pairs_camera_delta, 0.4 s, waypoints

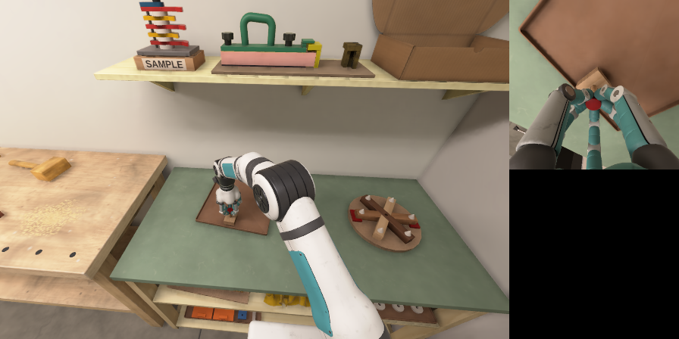R -113 182 931, 0 76 65, 97 16 -18, 19, tips 0 -15 146, 14 -5 146, 10 14 146, -11 16 147, -18 -6 146. Base. Camera 830, 0 -76 -65

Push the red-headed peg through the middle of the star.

position x=+10 y=-38 z=-32 rotation rx=+0.0 ry=-0.4 rz=+0.4 grip=+6 thumb thumb_x=+0 thumb_y=+29 thumb_z=-23 index index_x=-40 index_y=+13 index_z=-37 middle middle_x=-24 middle_y=-33 middle_z=-35 ring ring_x=+25 ring_y=-36 ring_z=-37 little little_x=+41 little_y=+13 little_z=-37 | base forward=+0 left=+0 turn_left=+0.0
